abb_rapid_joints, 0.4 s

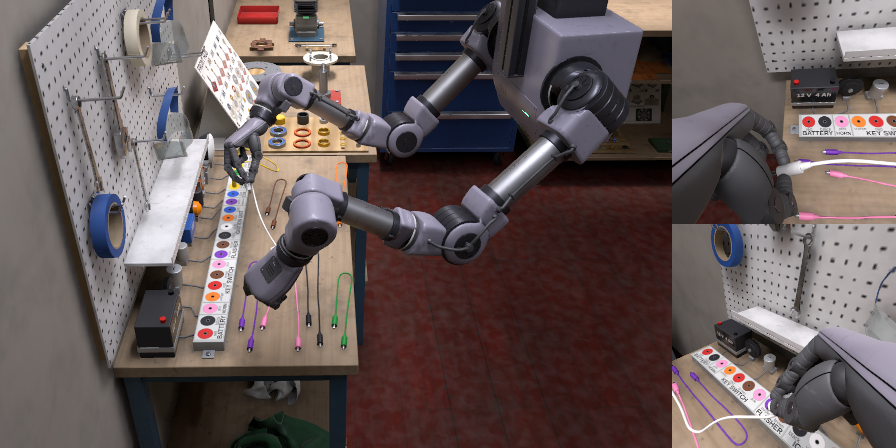R joints 41 -8 84 24 -84 8, 667 -93 195, -4 50 -86, 98 19 7, 0, tips 15 39 124, 21 48 124, 5 59 127, -12 43 56, -28 40 51. L joints 45 10 75 22 -96 25, 653 284 166, -18 -43 -88, -93 -21 30, 1, tips 15 -34 108, 22 -55 109, 5 -45 63, -12 -43 56, -28 -40 51. Torso joints 523. Base. Camera 731 1296 1000, -16 -81 -56, -98 19 0
T_ROB_R: MoveAbsJ [40.6,-7.6,83.7,23.5,-84.2,7.6], vmax, fine, tool0;
T_ROB_R: g_MoveTo 0.0;
T_ROB_R: Set_thumb [15.1,39.3,123.8];
T_ROB_R: Set_index [20.5,48.3,123.9];
T_ROB_R: Set_middle [5.0,58.7,126.5];
T_ROB_R: Set_ring [-11.8,42.7,55.7];
T_ROB_R: Set_little [-27.7,39.9,50.7];
T_ROB_L: MoveAbsJ [44.9,9.7,75.2,21.8,-95.6,24.9], vmax, fine, tool0;
T_ROB_L: g_MoveTo 1.2;
T_ROB_L: Set_thumb [14.9,-33.8,107.6];
T_ROB_L: Set_index [21.6,-55.2,109.3];
T_ROB_L: Set_middle [5.0,-44.9,62.9];
T_ROB_L: Set_ring [-11.8,-42.8,55.7];
T_ROB_L: Set_little [-27.7,-39.9,51.0];
Set_torso [523.2];
Set_base [0.0,0.0,0.0];

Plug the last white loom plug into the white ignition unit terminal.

T_ROB_R: MoveAbsJ [38.8,-3.5,85.5,13.7,-83.8,12.5], vmax, fine, tool0;
T_ROB_R: Set_thumb [17.6,57.1,116.9];
T_ROB_R: Set_index [20.5,41.9,121.0];
T_ROB_R: Set_middle [5.0,46.1,120.8];
T_ROB_R: Set_ring [-11.6,42.1,56.2];
T_ROB_R: Set_little [-27.4,39.8,51.0];
T_ROB_L: MoveAbsJ [46.0,3.7,71.5,24.2,-95.0,28.9], vmax, fine, tool0;
T_ROB_L: g_MoveTo 0.0;
T_ROB_L: Set_thumb [16.6,-39.1,105.3];
T_ROB_L: Set_index [20.6,-49.4,106.3];
T_ROB_L: Set_middle [5.0,-45.0,62.8];
T_ROB_L: Set_ring [-11.7,-42.8,55.6];
T_ROB_L: Set_little [-27.4,-39.6,51.4];
Set_base [0.1,0.3,0.0];
